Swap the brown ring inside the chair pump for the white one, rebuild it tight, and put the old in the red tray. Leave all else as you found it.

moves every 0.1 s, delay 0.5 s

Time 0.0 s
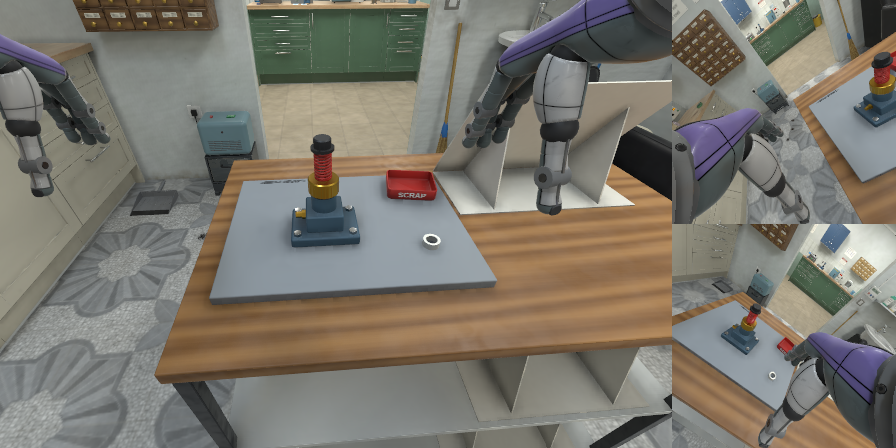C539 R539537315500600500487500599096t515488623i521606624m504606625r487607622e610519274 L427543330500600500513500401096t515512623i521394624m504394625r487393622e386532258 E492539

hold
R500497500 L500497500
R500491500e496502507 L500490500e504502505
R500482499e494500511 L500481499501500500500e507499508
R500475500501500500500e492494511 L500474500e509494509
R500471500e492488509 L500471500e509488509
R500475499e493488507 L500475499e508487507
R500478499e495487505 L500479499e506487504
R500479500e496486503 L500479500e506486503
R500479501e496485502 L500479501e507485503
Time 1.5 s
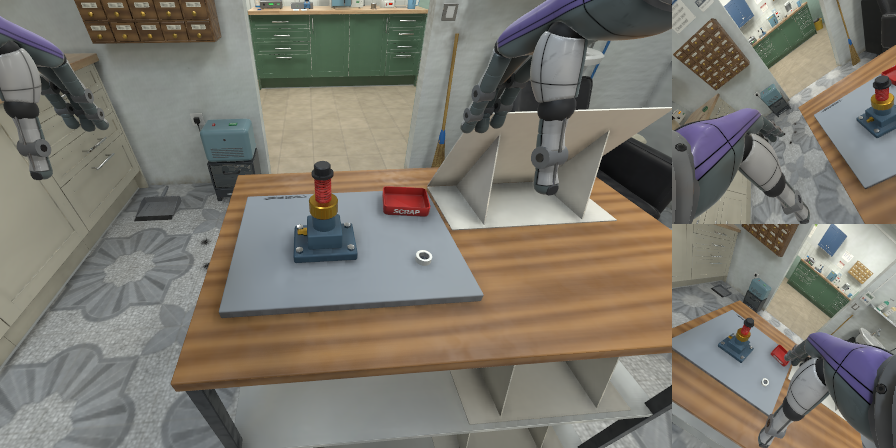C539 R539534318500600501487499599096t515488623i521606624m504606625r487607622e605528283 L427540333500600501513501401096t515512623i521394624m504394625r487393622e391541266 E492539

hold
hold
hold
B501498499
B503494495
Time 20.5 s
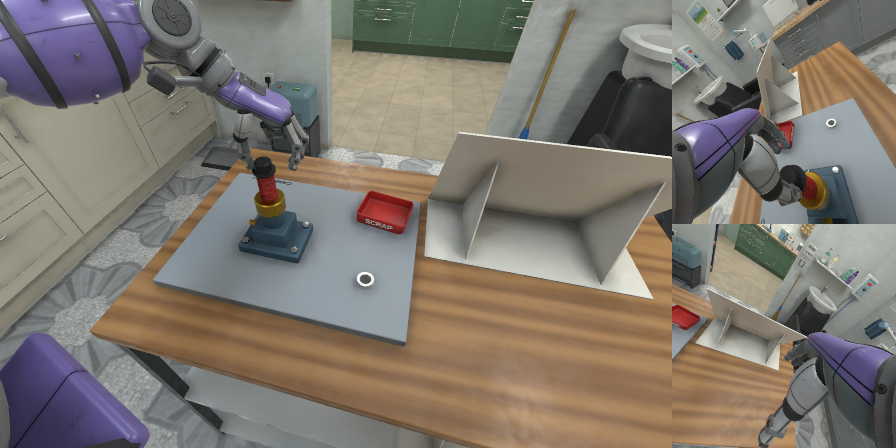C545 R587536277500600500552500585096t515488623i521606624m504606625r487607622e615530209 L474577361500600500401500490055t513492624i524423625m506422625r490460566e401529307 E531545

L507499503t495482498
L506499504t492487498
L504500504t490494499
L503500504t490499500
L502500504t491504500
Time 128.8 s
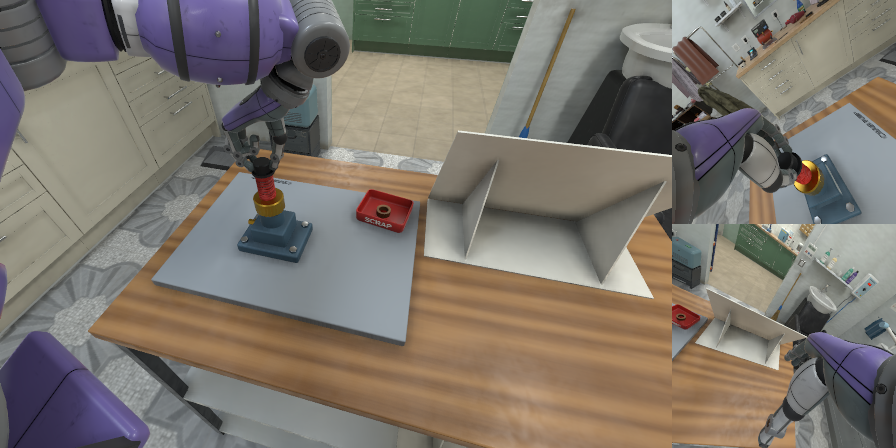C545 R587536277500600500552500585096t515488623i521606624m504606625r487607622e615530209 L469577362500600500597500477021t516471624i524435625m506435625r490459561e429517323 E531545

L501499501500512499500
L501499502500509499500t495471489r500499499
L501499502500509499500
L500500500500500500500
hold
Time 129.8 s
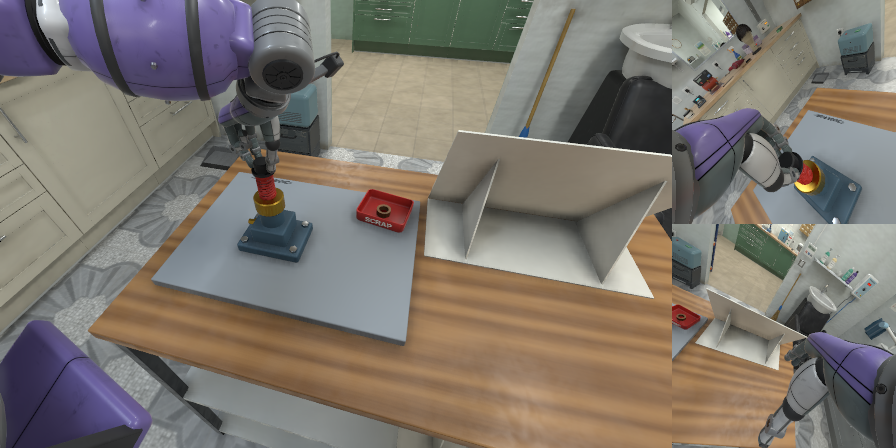C545 R587535276500600500552500585096t515488623i521606624m504606625r487607622e615530209 L469577362499600500574500433021t519471624i523435625m506436625r490457556e418518318 E531545

Lt500501500i500499500m500499500
hold
Lt499501500i500499500m500498500
L500498500t499501500i500498500m500498500
L500489500500504500500t499503500i500497500m500496500
L498479499500508500500t498510500i500491500m500490500r500502504
L489471491500514500500t497514500i500486500m500486500r500501505
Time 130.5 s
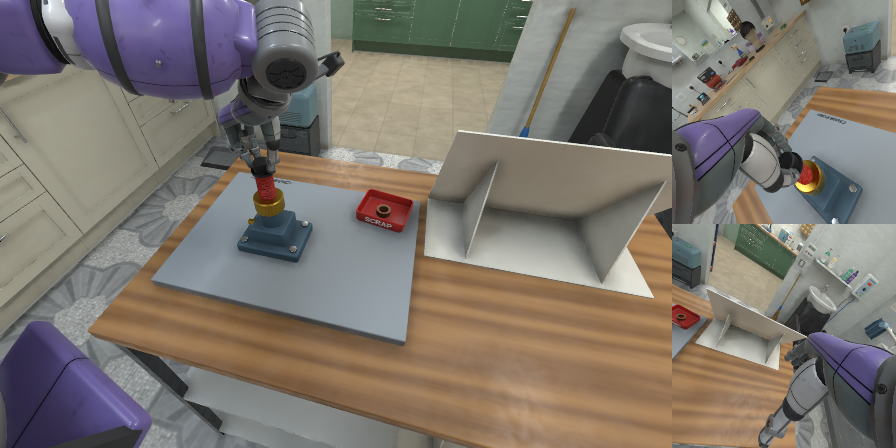C545 R587535276500600500552500585096t515488623i521606624m504606625r487607622e615530209 L469577362499600500575500434024t519473624i523433625m506435625r490457556e419518319 E531545

L477470482500519500500t497514500i500487500m500486500r500501505
L465477472500521500500t498508500r500501506
L459486467500520500500
L456492465499519500500
Re501500500 L459493468499518500500r500500501e461540451
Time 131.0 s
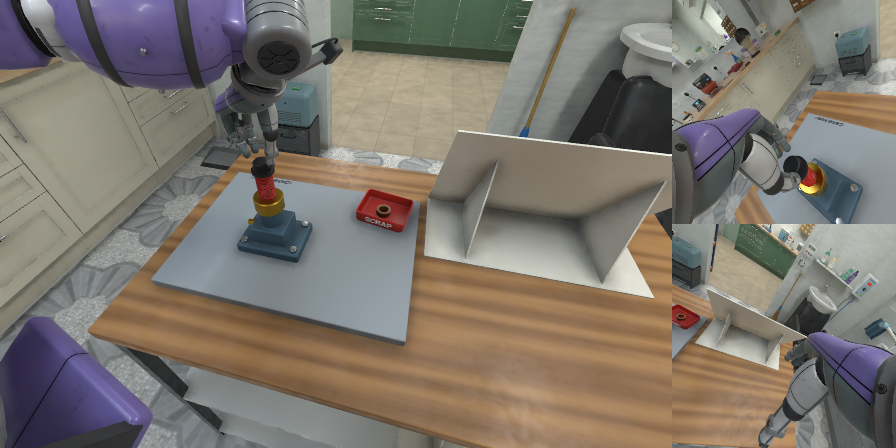C545 R587535276500600500552500585096t515488623i521606624m504606625r487607622e615530209 L468571361499600500570500428039t518480624i524426625m506427625r490459558e417517317 E531545

L467495475499515500500r500500501e472529457
L476496482500510501500e482516467
L489498491
L496499497
L500500500499500500500
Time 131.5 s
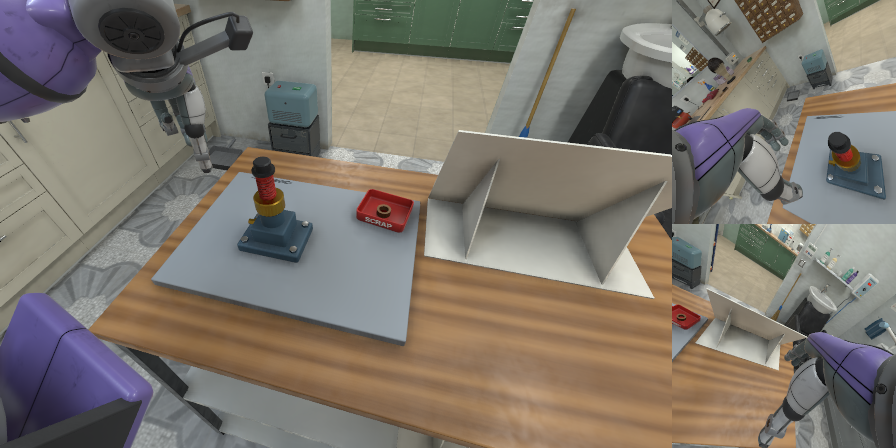C545 R587535276500600500552500585096t515488623i521606624m504606625r487607622e615530209 L450562347500600500540500409060t515491624i524416625m506416625r490460565e394530299 E531545

hold
hold
hold
hold
hold
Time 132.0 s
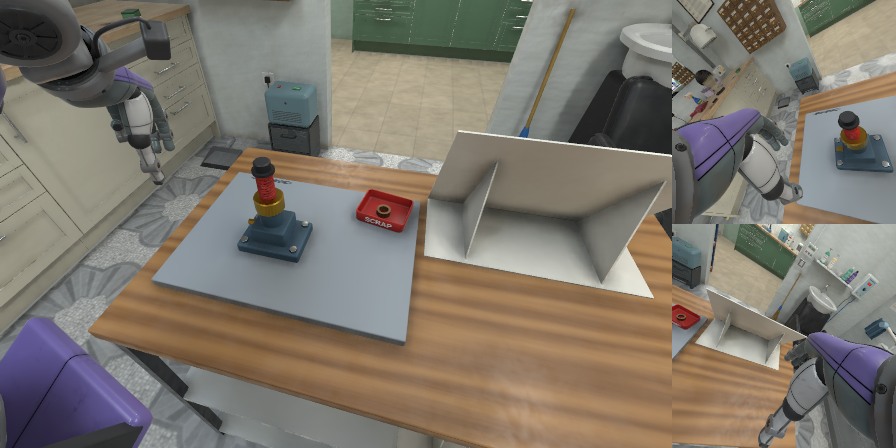C545 R587535276500600500552500585096t515488623i521606624m504606625r487607622e615530209 L441561340499600500529501404060t515491624i524416625m506416625r490460566e385539285 E531545

hold
hold
hold
hold
hold
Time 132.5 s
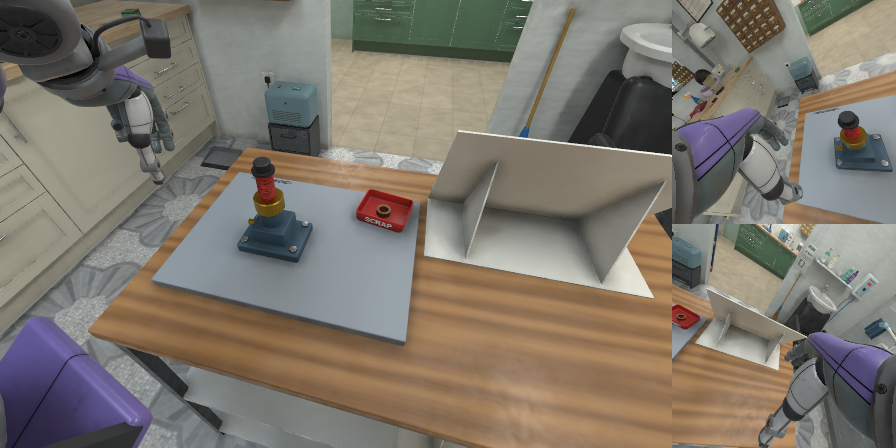C545 R587535276500600500552500585096t515488623i521606624m504606625r487607622e615530209 L441560340500600500529500404060t515491624i524416625m506416625r490460566e385539285 E531545

hold
hold
hold
hold
hold
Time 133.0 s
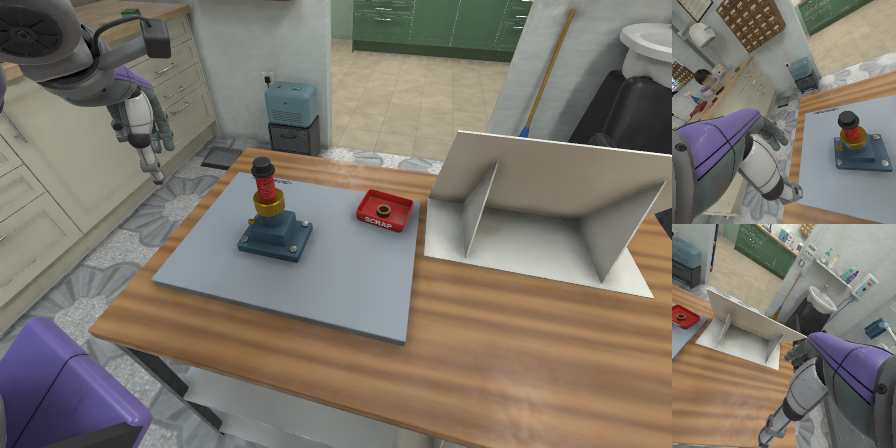C545 R587535276500600500552500585096t515488623i521606624m504606625r487607622e615530209 L441560340500600500529500404060t515491624i524416625m506416625r490460566e385539285 E531545

done
